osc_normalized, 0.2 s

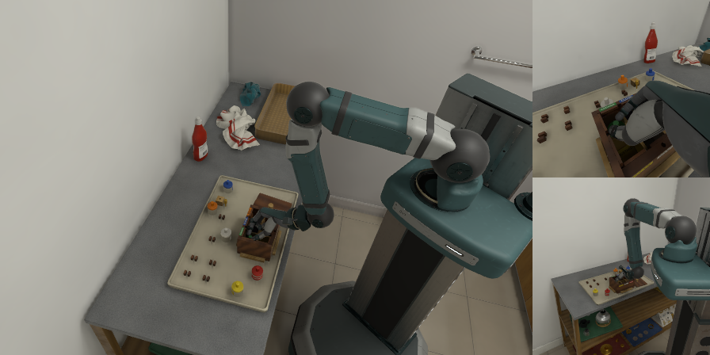R 307 -366 71, 68 -15 -71, -25 -97 -4, 4, tips 15 34 124, 15 62 125, 6 44 67. Base. Camera 810 160 1047, -51 -49 -70, -74 67 6

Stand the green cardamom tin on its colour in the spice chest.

[0.000, 0.000, 0.000, 0.000, 0.000, 0.000, 0.86, 0.001, -0.007, 0.002, 0.000, 0.000, 0.000, 0.000, 0.000, 0.000, 0.000, 0.000, 0.000]
